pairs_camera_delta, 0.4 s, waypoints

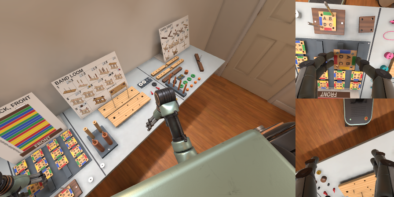R 70 134 715, 0 60 80, -92 30 -23, 126, tips 0 -75 146, 12 74 147, -12 74 147. L -498 392 565, -1 60 80, -71 56 -43, 51, tips 0 34 145, 12 -33 147, -12 -34 147. Base. Camera 787, 0 -60 -80

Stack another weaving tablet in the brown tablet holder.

R: position x=+0 y=+0 z=+0 | L: position x=+84 y=+4 z=-22 rotation rx=+0.0 ry=+0.3 rz=-0.2 grip=-15 thumb thumb_x=+0 thumb_y=-4 thumb_z=-1 index index_x=+0 index_y=+4 index_z=+0 middle middle_x=+0 middle_y=+3 middle_z=-1 | base forward=+0 left=+0 turn_left=+0.0
